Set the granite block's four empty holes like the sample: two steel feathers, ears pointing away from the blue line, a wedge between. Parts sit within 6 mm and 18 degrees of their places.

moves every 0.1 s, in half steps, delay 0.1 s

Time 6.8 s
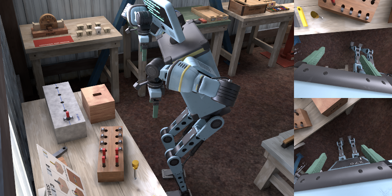C534 R499683627500600500489500599110e480645699 L514702527500600500489500599110e584657497

hold
R502494501e493510492 L500494500e493514490
R502478501499500502500e482518481 L502478501e482530476
R501460498e482512476 L500460500499500502500e476530471
R503448499e489500475 L500450500e473516477
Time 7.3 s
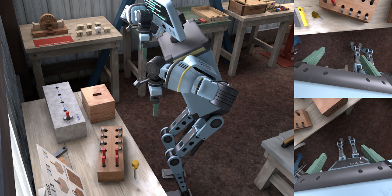C534 R500678626499600499489501599110e477648696 L514697527498600499489500599110e580661493

R502450501502500501500e497492479 L502450501500500500500e481496485
R502458501e500486485 L502458501e491480491
R500462500e504484491 L500462500500500500500e499466497
R498470499e503490493 L498470499e503460499
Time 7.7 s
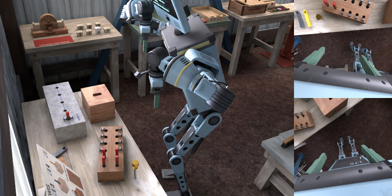C534 R500668627499600500489500599110e477646692 L514687527498600499489500599110e578660491

R496482500499500497500e503496497 L498482499501500498500e504456500
R496496500499500497500e501506498 L498496499e502472501
R496506500 L497506501501500498500e500492500
Le496504500
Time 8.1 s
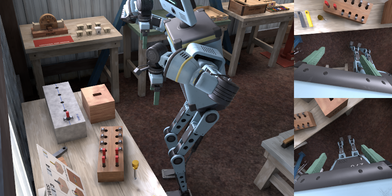C534 R499666627501600500489501599110e477646691 L514685527500600500489500599110e578652491

hold
hold
hold
B502501506
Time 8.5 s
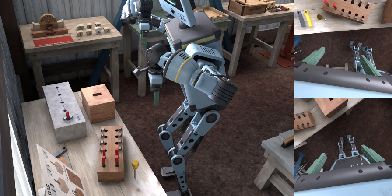C534 R499665627500600499489501599110e477645691 L514684527499600500489500599110e578652491

B506503515
B509505527
B513506537
B516508547
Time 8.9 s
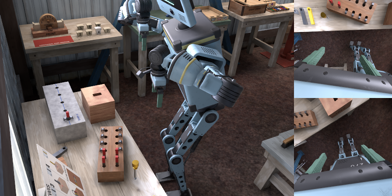C534 R497665619500600499482501598110e470645681 L518684521499600500482500598110e585652489

B519510555
R498500499 B522512562
B524513568
L500500497 B525514573
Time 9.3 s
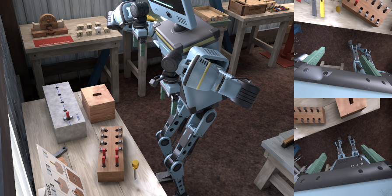C534 R493665598500600499464501593110e455645655 L532684506499600500464500593110e604652488

B526514576
B526515578
B526515577
B526514575
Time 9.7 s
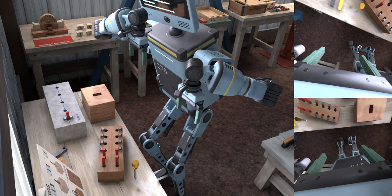C534 R493665572500600500443501582110e443645618 L554684492499600500443500582110e628652491

B525513572
B523513568
B521512561
B519510554
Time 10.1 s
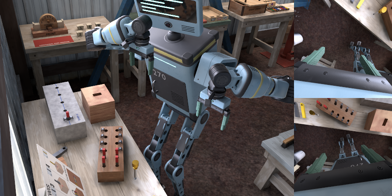C534 R499665549500600500427500568110e441645584 L575684483499600500427500568110e648652498

B516508545
L499500503499500498500 B512506535
B508504525
B505502514
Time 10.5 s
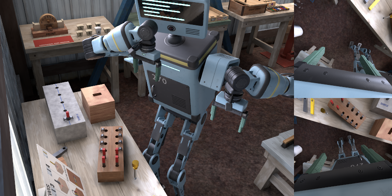C534 R504665537500600500420500559110e442645565 L587685481500600499420501559110e658651504

L501498502
hold
hold
hold
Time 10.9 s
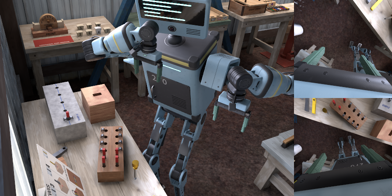C534 R505665537500600500419501559110e442645564 L588684481500600499419501559110e658651504

hold
hold
hold
hold
E495501
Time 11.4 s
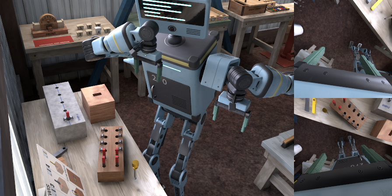C534 R505665537500600500419501559110e442645564 L588684481500600499419501559110e658651504

E475503
E444506
E411509
E384512
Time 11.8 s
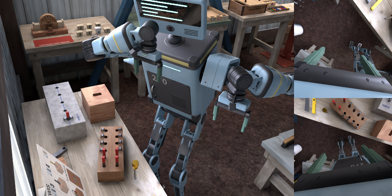C534 R505665537500600500419501559110e442645564 L588684481500600499419501559110e658651504

E370514
E370514
E386512
E416509
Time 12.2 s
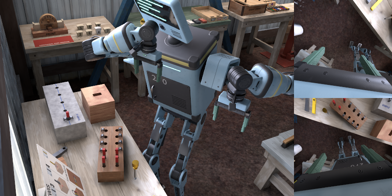C534 R505665537500600500419501559110e442645564 L588684481500600499419501559110e658651504

hold
hold
hold
hold
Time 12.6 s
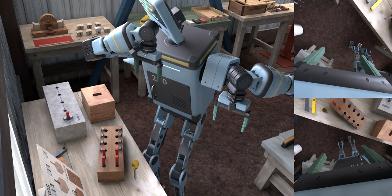C534 R505665537500600500419501559110e442645564 L588684481500600499419501559110e658651504

hold
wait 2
R480496508500510500460e482488519
R459494515500520500460e457472548
R434502525500522500460e439464576
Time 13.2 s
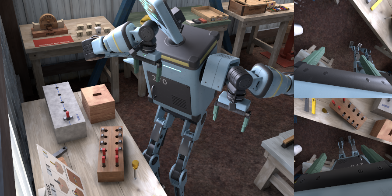C534 R502665538500600500422500563099e438642569 L588684480500600499419500559110e658651504

R417518530500522500460e432466594
R420540528500522500460e434476600
R432562524500522500464e448490585
R446580519500522500500e455516565
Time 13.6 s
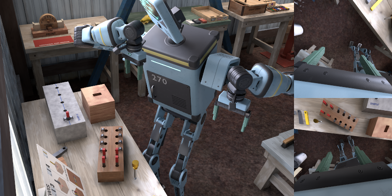C534 R485671544500600500434501575059e424637589 L588684481500600499419501559110e658651504

R457588514500524500500e463534544
R466592511500524500500
R474598508500522500500
R479598505500522500500
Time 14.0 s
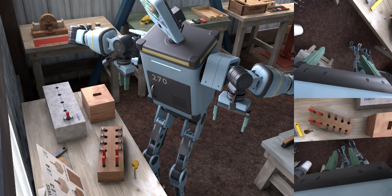C534 R476691547500600500448501586034e417647596 L588684481500600499419501559110e658651504

R482598504500522500500
R486598503500522500500
R488598504500522500500
R490600503500522500500
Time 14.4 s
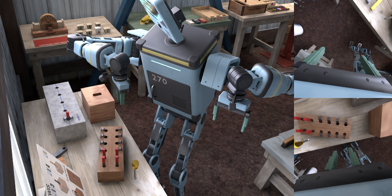C534 R473713548501600500464500593034e414659598 L588684481500600499419501559110e658651504

R494600500499522502500
R496600501499524502500
R497596501500524500500
R498580499498522499500
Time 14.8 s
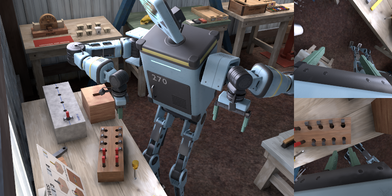C534 R471736549500600500481500598034e413672598 L588684481500600499419501559110e658651504

R498560499498520499500
R500534500500512500500
R500514500
hold
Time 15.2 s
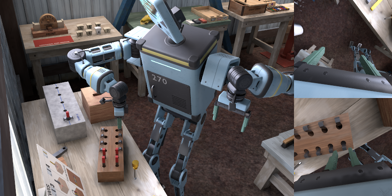C534 R471747549500600500492500600034e414678598 L588684481500600499419501559110e658651504

R500500500
hold
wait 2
R501514504
R499530508
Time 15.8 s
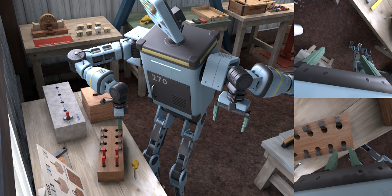C534 R471748549500600500492500600034e414678598 L588684481500600499419501559110e658651504

R497536508
R499532502e501512498
R500522500
R500510500
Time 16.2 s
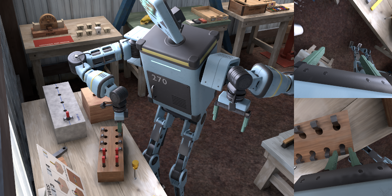C534 R471755550500600500492500600034e414682598 L588684481500600499419501559110e658651504

R500504500
R500502500
hold
R500500500500498500466
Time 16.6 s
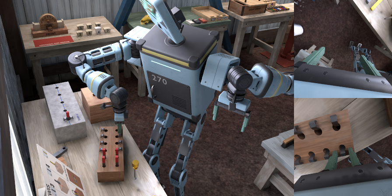C534 R471755550500600500492500600034e414682598 L588684481500600499419501559110e658651504

hold
R500500500500500500500
hold
hold
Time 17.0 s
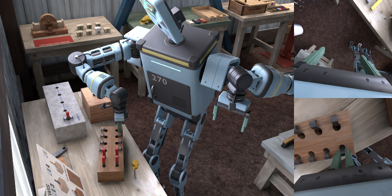C534 R471756550500600500492500600014e414682598 L588684481500600499419501559110e658651504

hold
R500484500
R502466501
R500448500
R500436500
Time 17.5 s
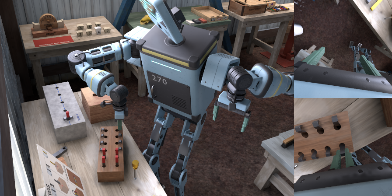C534 R471749550500600500492500600014e413678598 L588684481500600499419501559110e658651504

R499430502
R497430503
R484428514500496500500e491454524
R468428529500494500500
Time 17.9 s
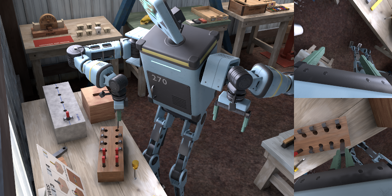C534 R470733551500600500490500600014e412670601 L588684481500600499419501559110e658651504

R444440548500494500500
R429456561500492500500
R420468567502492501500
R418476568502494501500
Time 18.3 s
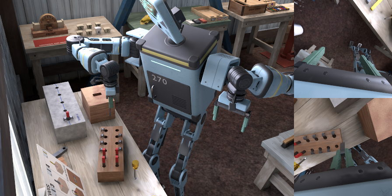C534 R455722564500600500485500599014e408665624 L588684481500600499419500559110e658651504

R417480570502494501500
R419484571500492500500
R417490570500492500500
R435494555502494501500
